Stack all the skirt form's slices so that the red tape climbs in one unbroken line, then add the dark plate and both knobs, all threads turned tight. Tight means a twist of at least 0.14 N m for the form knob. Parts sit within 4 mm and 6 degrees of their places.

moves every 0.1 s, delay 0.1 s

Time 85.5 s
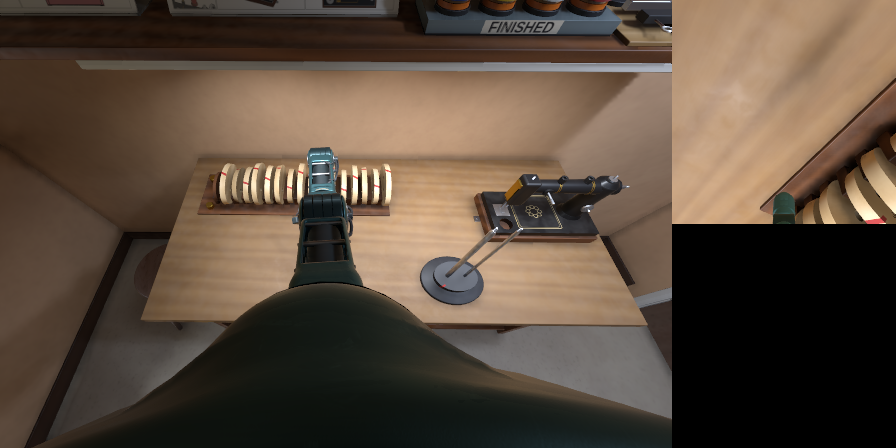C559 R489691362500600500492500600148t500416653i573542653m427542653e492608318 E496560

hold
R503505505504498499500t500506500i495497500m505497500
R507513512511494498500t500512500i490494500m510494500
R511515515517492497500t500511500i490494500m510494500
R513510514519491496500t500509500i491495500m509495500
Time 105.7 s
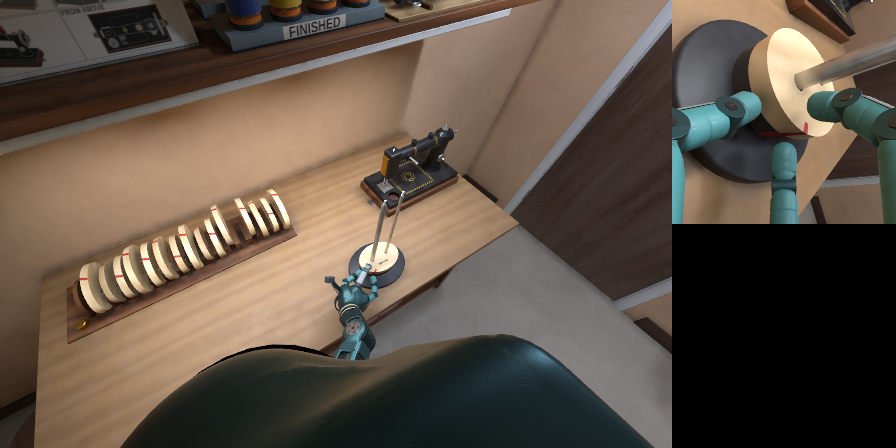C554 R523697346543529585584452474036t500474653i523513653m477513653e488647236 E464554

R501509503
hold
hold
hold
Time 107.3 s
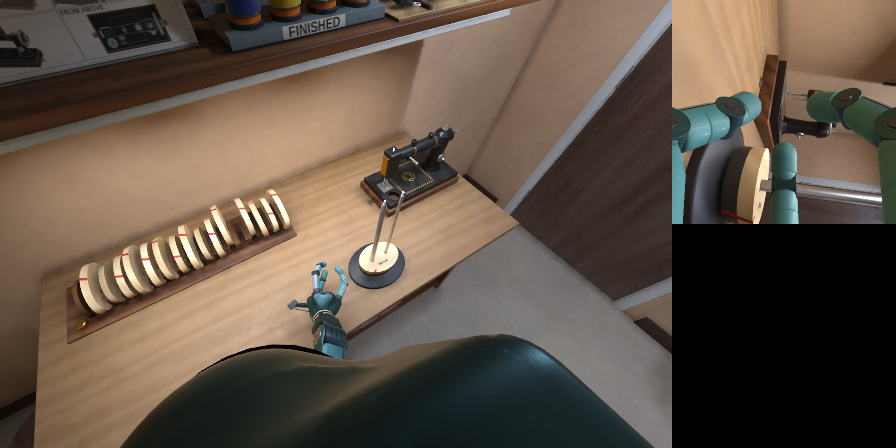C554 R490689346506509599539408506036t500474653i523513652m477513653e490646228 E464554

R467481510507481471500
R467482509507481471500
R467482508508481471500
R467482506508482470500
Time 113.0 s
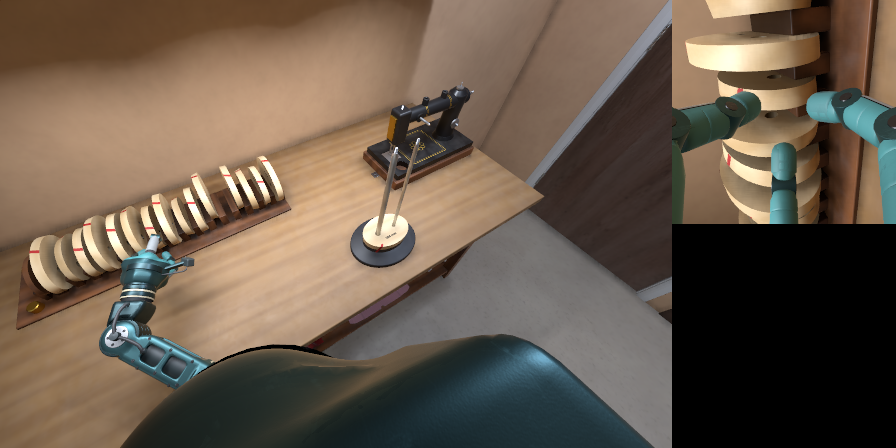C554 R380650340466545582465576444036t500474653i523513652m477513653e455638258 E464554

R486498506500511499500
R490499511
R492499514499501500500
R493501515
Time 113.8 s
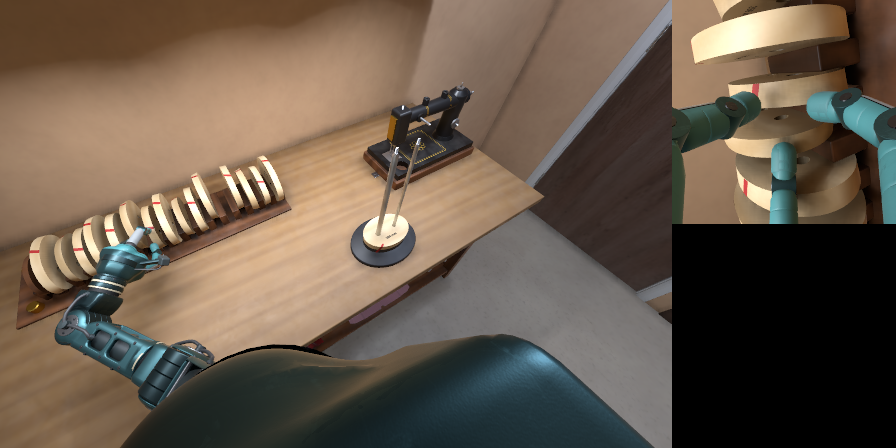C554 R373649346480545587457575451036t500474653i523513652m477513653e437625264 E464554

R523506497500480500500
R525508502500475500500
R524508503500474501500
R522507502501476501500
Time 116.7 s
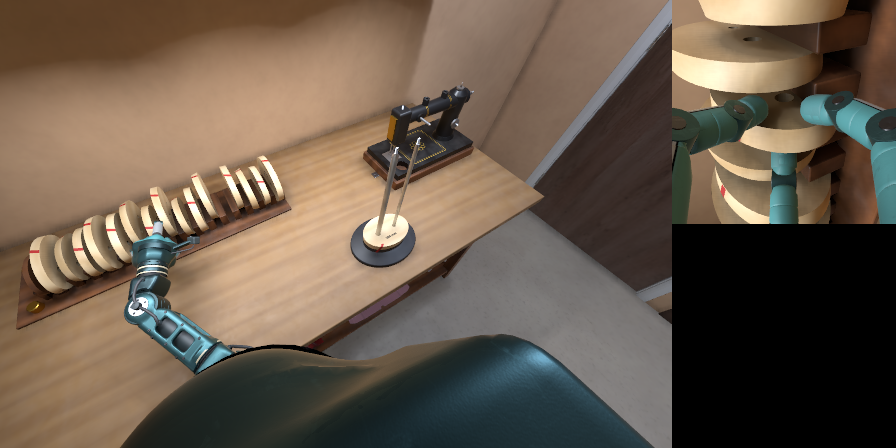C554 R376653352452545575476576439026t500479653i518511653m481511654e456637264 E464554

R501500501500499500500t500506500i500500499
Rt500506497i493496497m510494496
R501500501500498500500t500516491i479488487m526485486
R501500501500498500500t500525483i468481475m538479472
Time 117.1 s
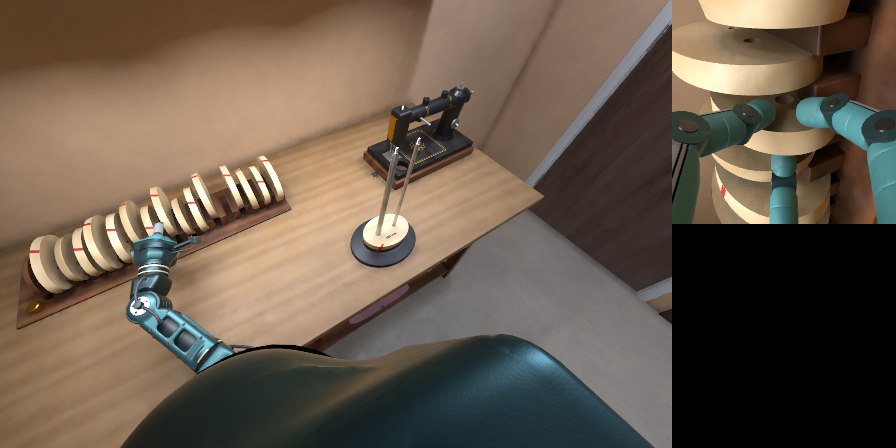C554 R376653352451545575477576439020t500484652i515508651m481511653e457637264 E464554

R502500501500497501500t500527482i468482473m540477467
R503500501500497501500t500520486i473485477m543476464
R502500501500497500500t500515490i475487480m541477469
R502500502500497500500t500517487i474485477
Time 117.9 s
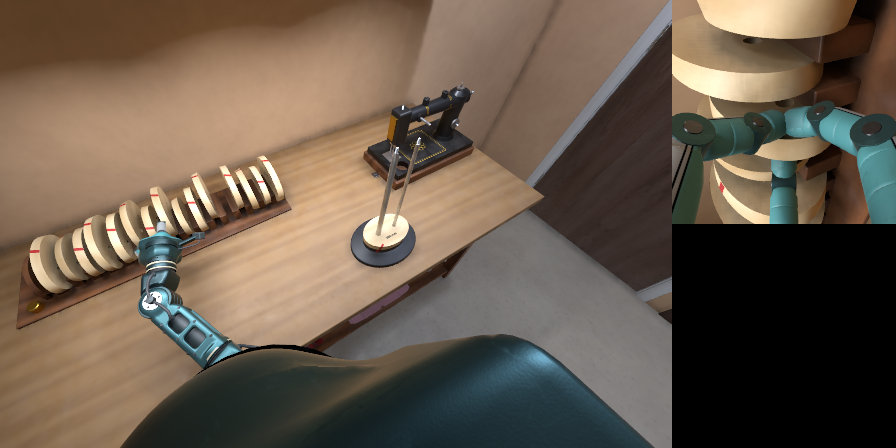C554 R377654353446545571480575437009t500494647i507504648m479512653e460639264 E464554

R505493494502500501500
R509487488503500502500
R514479481505500503500
R517473476506500504500
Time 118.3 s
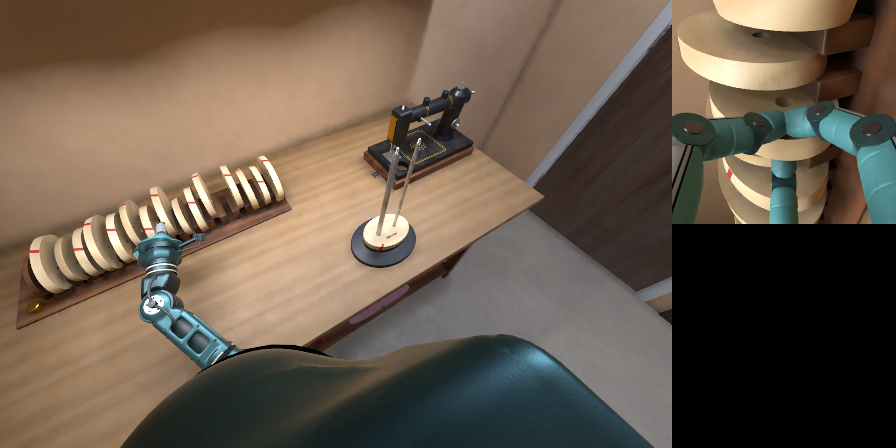C554 R380650350445543572479576439009t500494647i507504648m479512653e463640262 E464554

R520468470508500504500
R522464467509500504500
R519468470507500504500
R514475477506500504500
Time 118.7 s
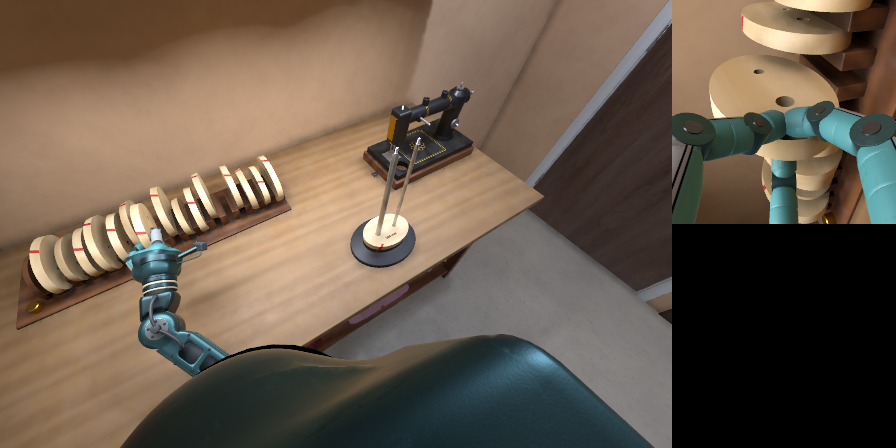C554 R388636337443531576475581447009t500494647i507504648m479512653e472645254 E464554

R507486487
hold
hold
hold
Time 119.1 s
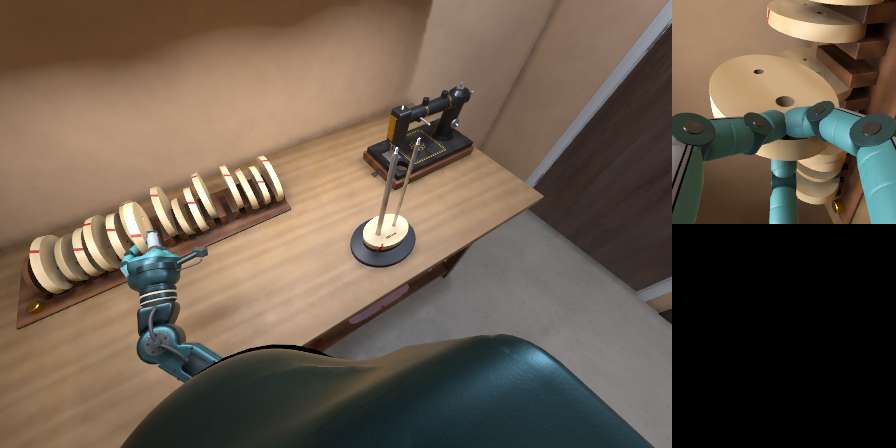C554 R391631333442527577473582450009t500494647i507504648m479512653e477646251 E464554

B499500501
B493500509
B482500525
B470499543
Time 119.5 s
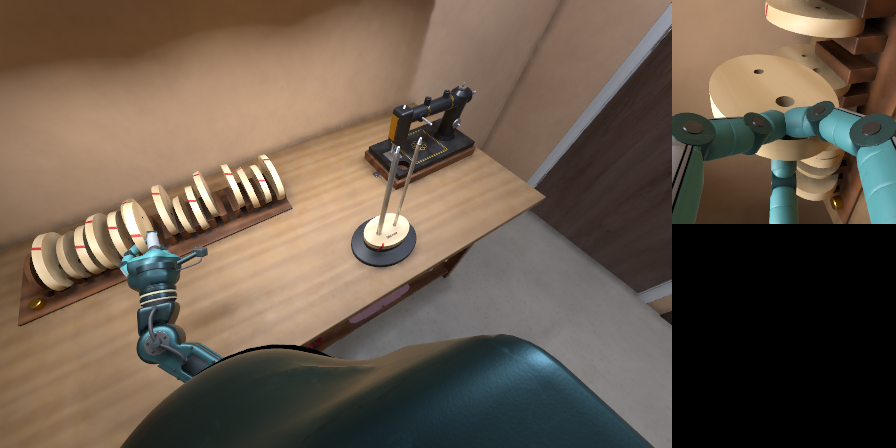C554 R391631332442527577473582450009t500494647i507504648m479512653e477646251 E464554

R501497495 B460498557
B454497565
B453497567
B455497563
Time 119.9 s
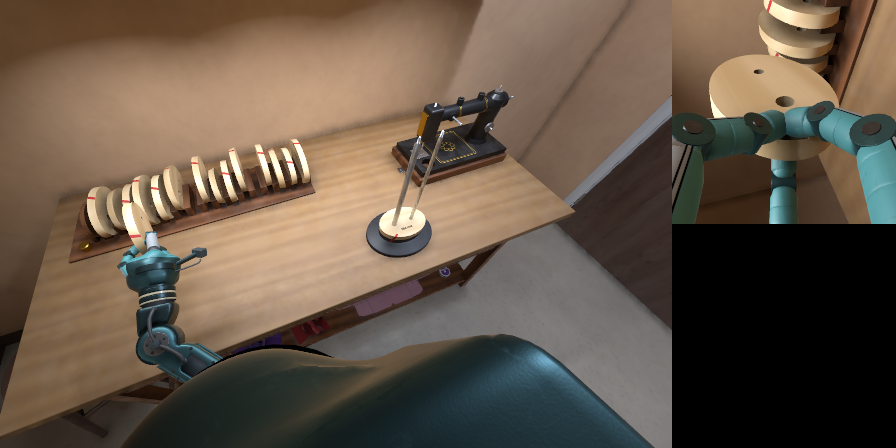C554 R391631333442527577473582450009t500494647i507504648m479512653e476646254 E464554

B461498554
B470499541
B482499524
hold
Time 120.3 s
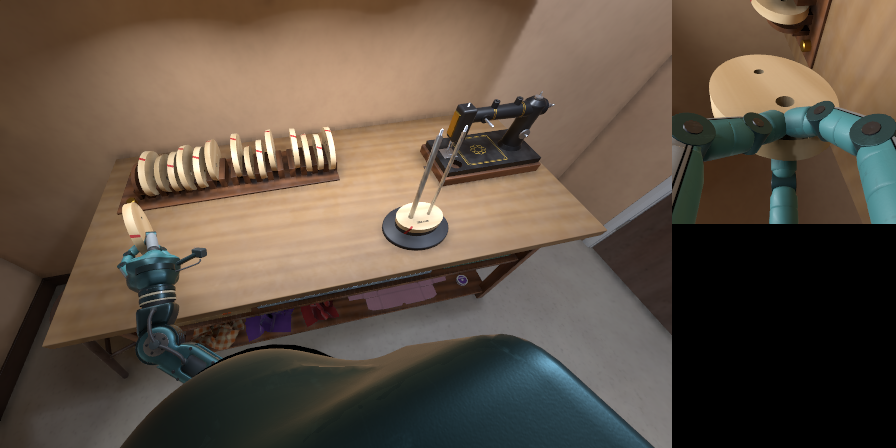C554 R390631333442527577473583451009t500494647i507504648m479512653e476646253 E464554

R500502504
hold
hold
hold
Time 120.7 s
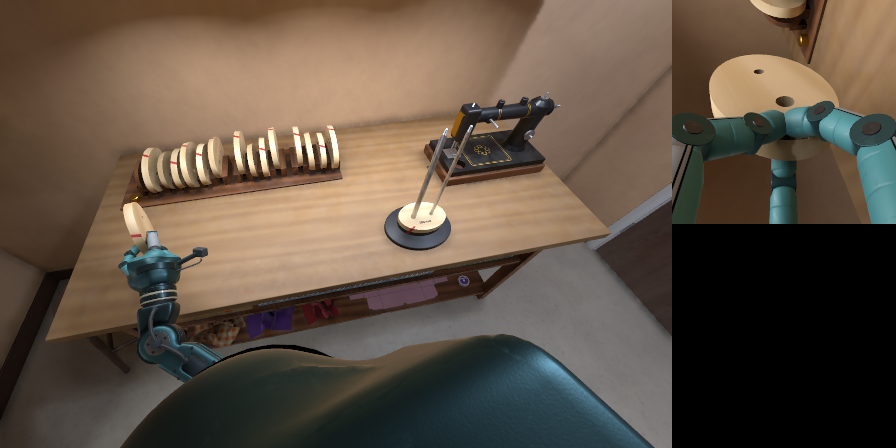C554 R391631333442527577473582450009t500494647i507504648m479512653e477646250 E464554

R517493503501505504500
R534488509501510509500
R550482514501514514500
R559476517503516516500
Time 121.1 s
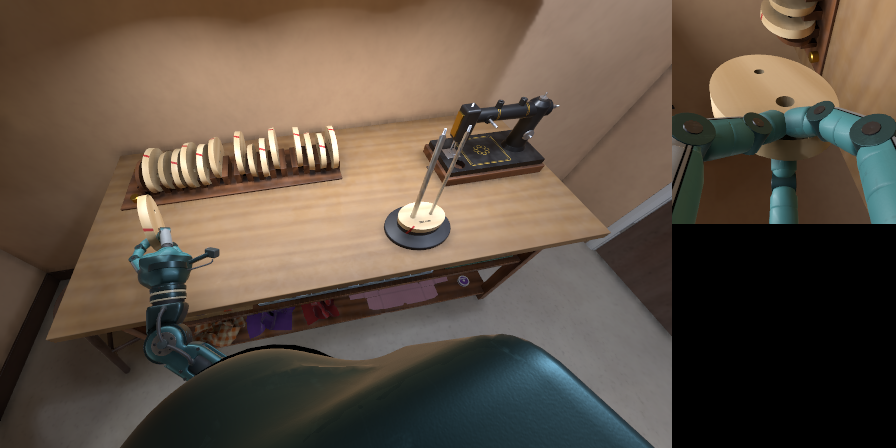C554 R401628335447522582461580454009t500494647i507504648m479512653e479646250 E464554

R563473518504517517500
R562472518505517518500
R561471519506517518500
R562471520506517518500
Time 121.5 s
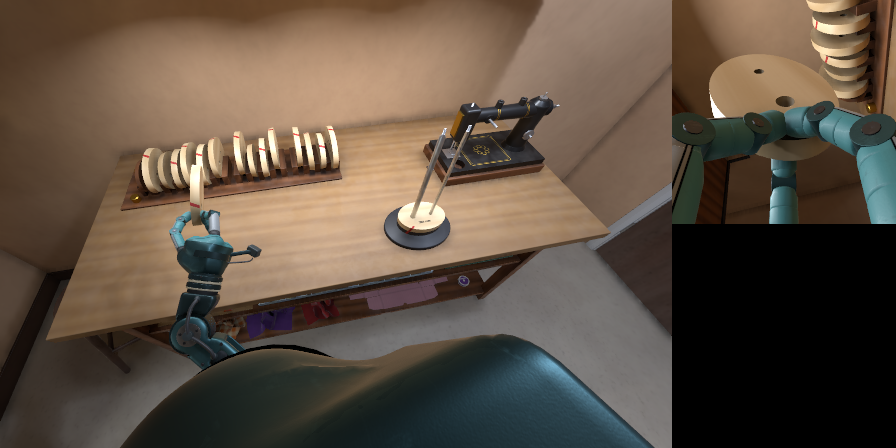C554 R427616344465505593433568471009t500494647i507504648m479512653e485647248 E464554

R563473519506517518500
R563474517507517518500
R564476515507518519500
R565477513507519519500
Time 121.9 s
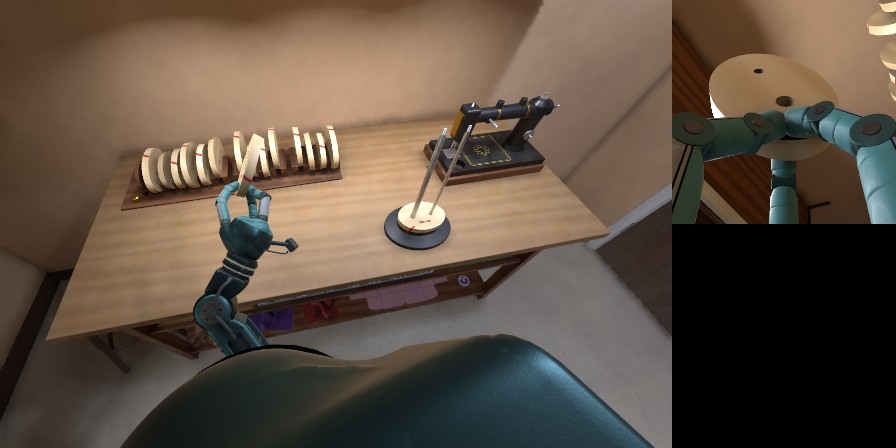C554 R455604351489490599413549495009t500494646i507504647m479512653e486647249 E464554

R565477512508519519500
R565476512509519519500
R565475513509518519500
R565474513510518518500
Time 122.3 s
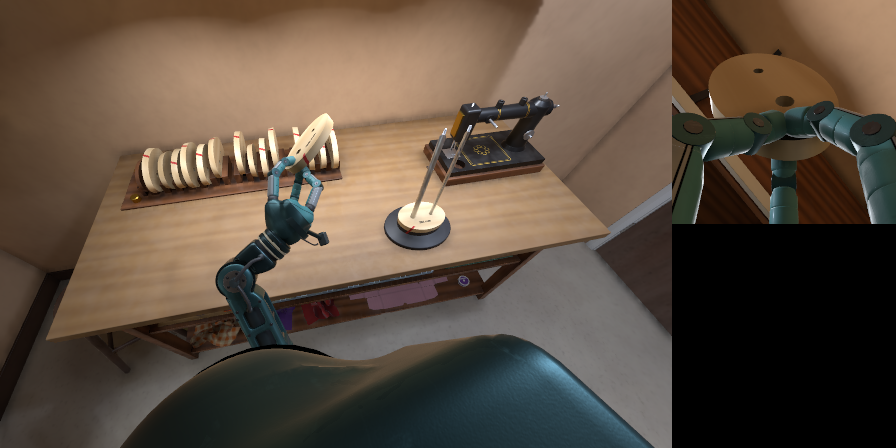C554 R484594357519480596405522523009t500494646i507504647m479512654e483646256 E464554

R564473513510517516500
R564473513511516515500
R565475513511516516500
R566478512510515517500
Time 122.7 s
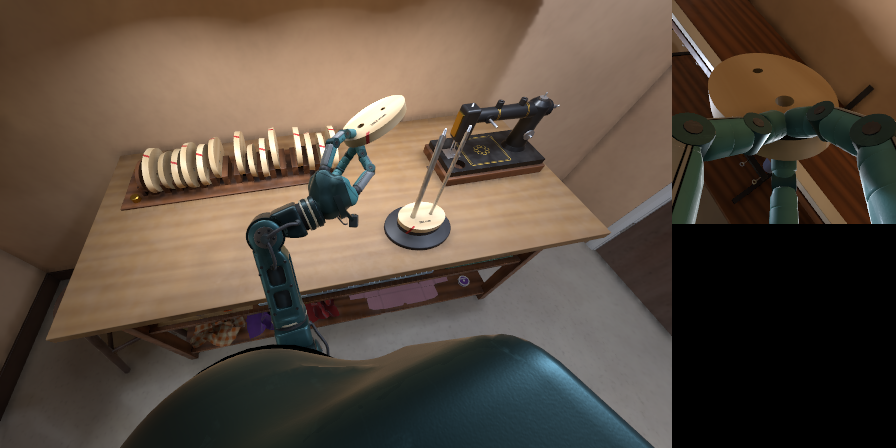C554 R512583362546474585412495547009t500494646i507504647m479512654e482642272 E464554

R567486512510515520500
R564494512509514523500
R552500510507512521500
R537504507504509517500
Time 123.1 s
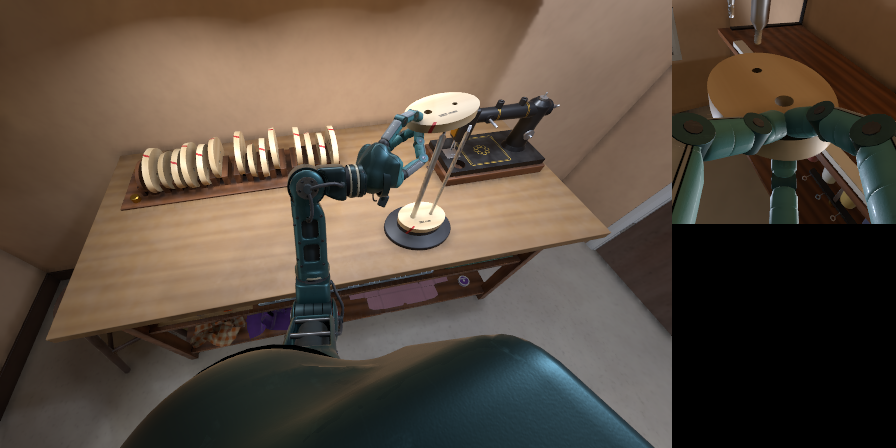C554 R540578366570481569430463561009t500494646i507504647m478512654e488633291 E464554

R519503504502505510500
hold
R500500500
hold
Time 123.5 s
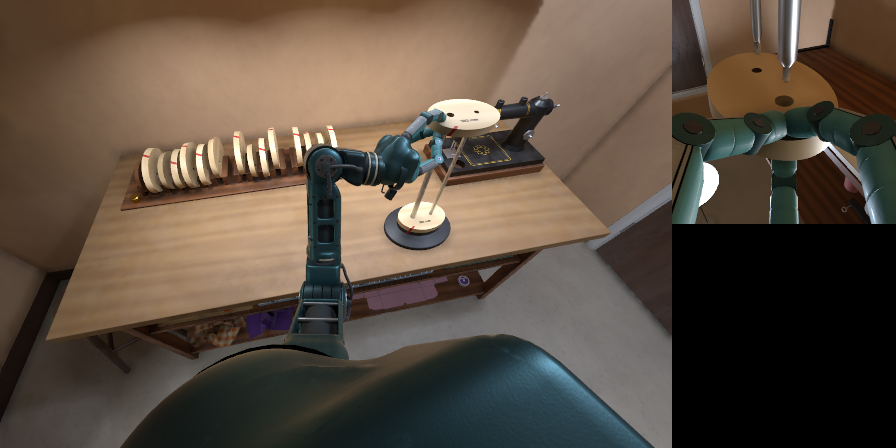C554 R547579367576488564439453564009t500494646i507504647m478512654e492628298 E464554

hold
R501501502
R502504503
R501507502501500499500
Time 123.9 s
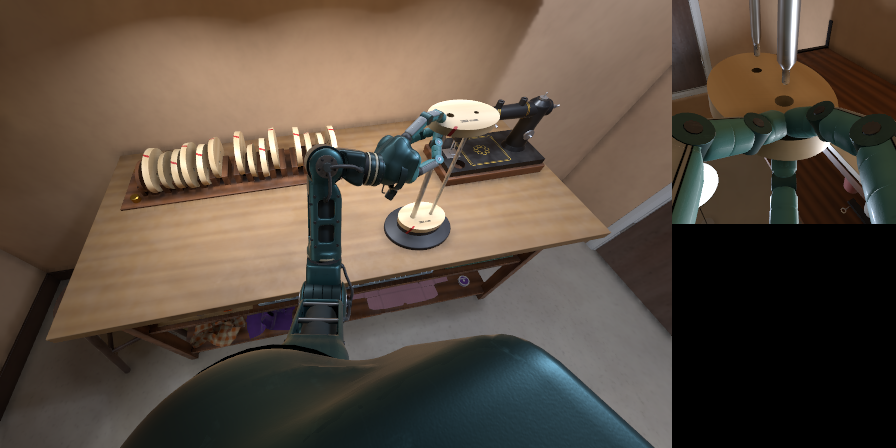C554 R548580368576488564439453564009t500494646i507504647m478512654e492628298 E464554

R500509500
R500510500
R500511500
R500514500
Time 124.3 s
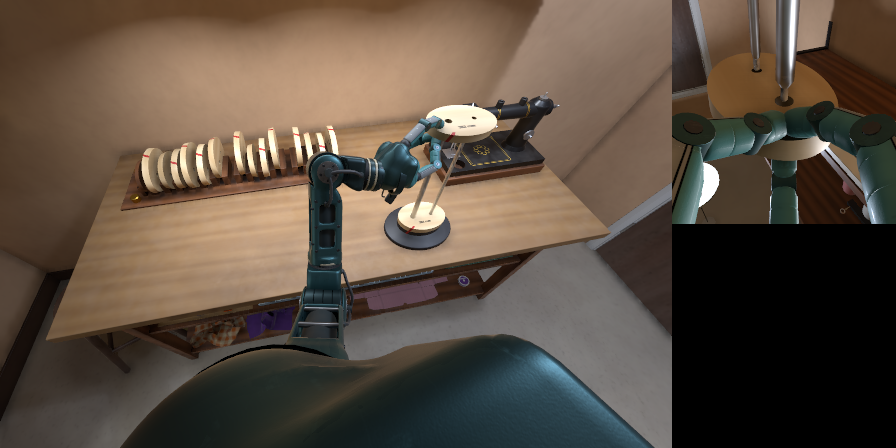C554 R548584368576487564438453563009t500494646i507504647m478512654e492630296 E464554

R500518500
R500528500
R500538500
R500547500
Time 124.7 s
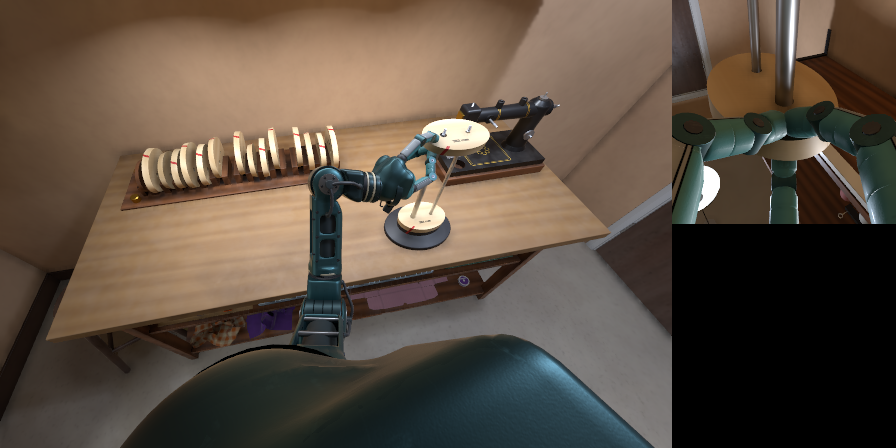C554 R548594368576487564438453563009t500494646i507504647m478512654e492633291 E464554

R500552500
R500554499
R499554499
R499554500
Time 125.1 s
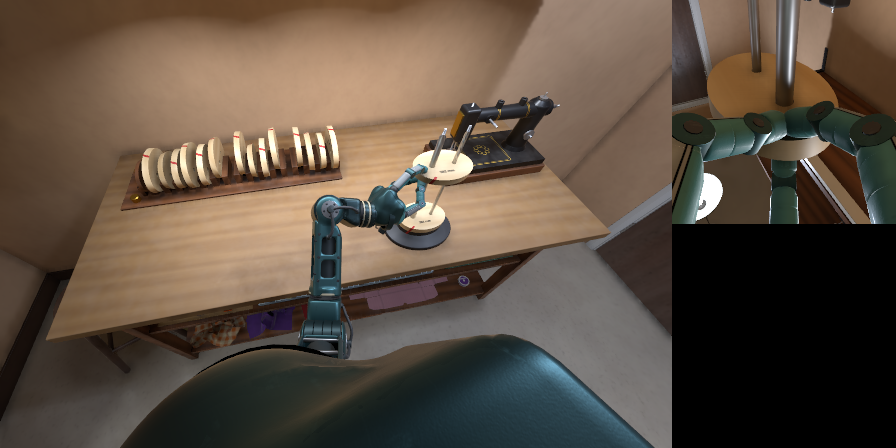C554 R548616368576486564438453563009t500494646i507504647m478512654e492638282 E464554

R500553500
R500545500
R500536499
R500519500
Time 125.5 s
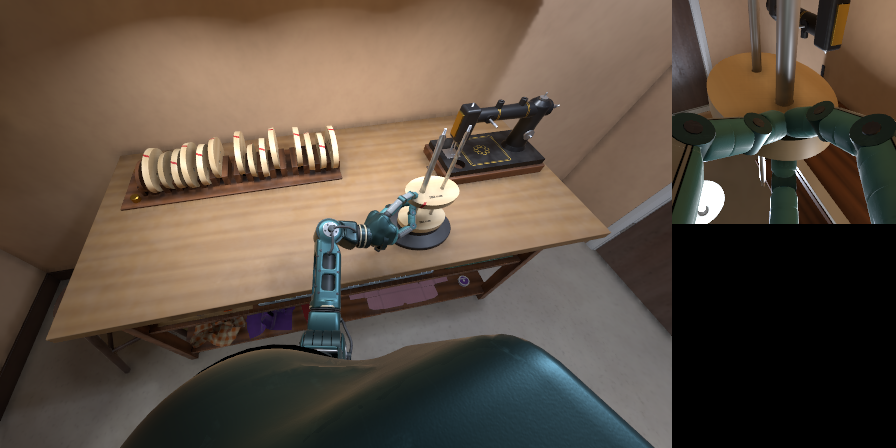C554 R548637368576486564438453563009t500494646i507504647m478512654e492641277 E464554

R500506500
hold
hold
hold
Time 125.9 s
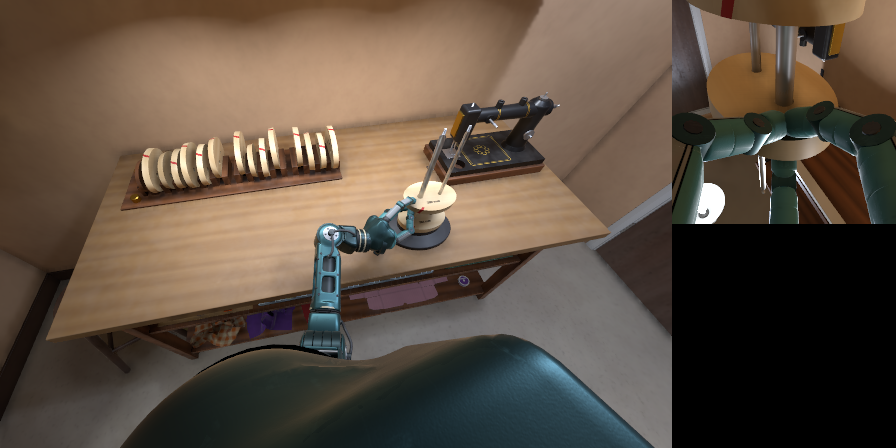C554 R548640368576487564438453563009t500494646i507504647m478512654e492641276 E464554

R500502500499500501500t500516489i476486478
R500505499498500502500t500508494i484491487m533481478
R500505499498500504500t500492502i501501499m515491492
R500505499497500505500t500481506i515508505m501500499
